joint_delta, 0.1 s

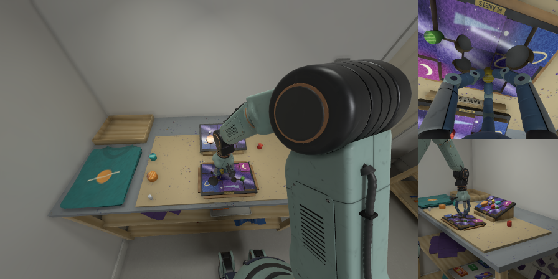R joints -17 23 116 -7 32 -53, 408 122 58, 3 -1 -100, 26 97 0, 18, tips 0 -17 147, 15 9 146, -15 9 146. Torso joints 270. Base. Camera 52 206 678, 68 -4 -74, -6 -100 0

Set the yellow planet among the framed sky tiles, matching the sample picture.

R500503500500497501485t500503499i496497498m505498498 B500500500
